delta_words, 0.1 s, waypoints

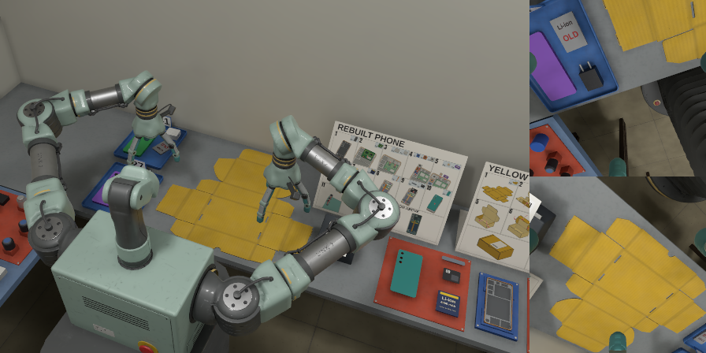R 98 1072 978, -1 100 -1, -98 -1 19, 134, tips 0 -76 148, 65 37 149, -65 37 149. L -278 1117 1199, -1 100 -1, 98 1 -19, 139, tips 0 78 147, 67 -39 148, -67 -39 148. Base. Camera 2151, 4 71 71, 100 -6 0

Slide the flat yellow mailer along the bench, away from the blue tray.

R right 11 down 27 away 18 ccw 10 tipleft 1 close 5t500501498i501500497m499500497 L right 12 down 21 away 8 ccw 10 tipleft 1 close 6t500497501i496502502m504502502 B500499500
